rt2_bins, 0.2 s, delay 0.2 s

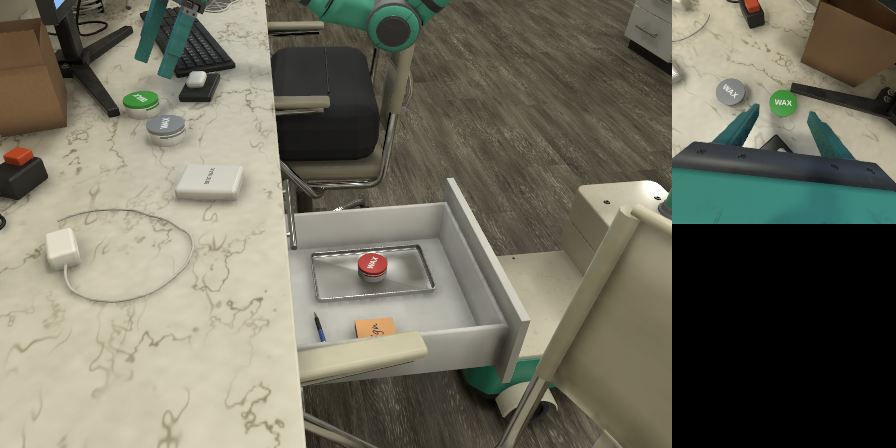R 785 -104 443, 45 29 -84, 54 -84 0, 90. Camera 573 919 837, -10 -78 -62, -99 13 0

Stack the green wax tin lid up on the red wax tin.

0 133 131 119 128 128 128 75
